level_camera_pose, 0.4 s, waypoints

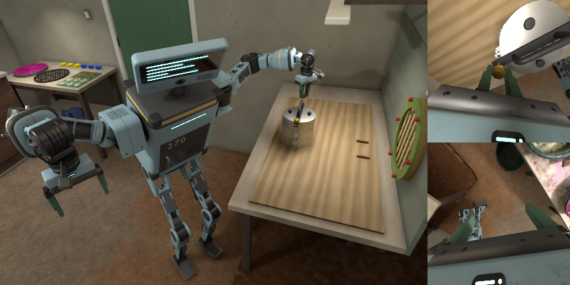R -391 545 528, 0 100 0, -79 0 -61, 110. L 446 724 1409, 0 100 0, -89 0 -45, 27. Base. Camera 973, -4 58 81, 100 7 0
R402636382500600500421500439110 L612681602500600500411500455027 B500500500

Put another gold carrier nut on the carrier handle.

L611687604500600500411500455000
